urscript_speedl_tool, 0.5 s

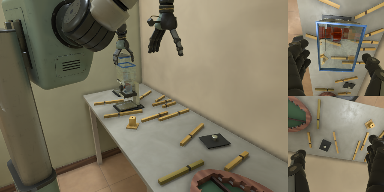R 89 140 851, 0 100 0, -69 0 72, 126, tips 0 -75 145, 23 74 147, 0 74 147, -23 74 147. L -152 294 1407, 2 100 0, 88 -2 48, 112, tips 0 66 145, 23 -64 146, 0 -64 147, -23 -64 146. Base. Camera 1441, -1 38 93, 100 4 0

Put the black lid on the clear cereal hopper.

speedl(in_tool([0.000, 0.000, 0.000, 0.00, 0.00, 0.00]), a=5) # right
rq_move(0) # right
set_thumb([0.000, 0.000, 0.000]) # right
set_index([0.000, 0.000, 0.000]) # right
set_middle([0.000, 0.000, 0.000]) # right
set_ring([0.000, 0.000, 0.000]) # right
speedl(in_tool([0.000, 0.001, -0.035, 0.00, 0.00, 0.00]), a=5) # left
rq_move(58) # left
set_thumb([0.000, -0.017, 0.000]) # left
set_index([0.000, 0.018, 0.000]) # left
set_middle([0.000, 0.016, 0.000]) # left
set_ring([0.000, 0.020, 0.000]) # left
set_base([0.000, 0.000, 0.000])
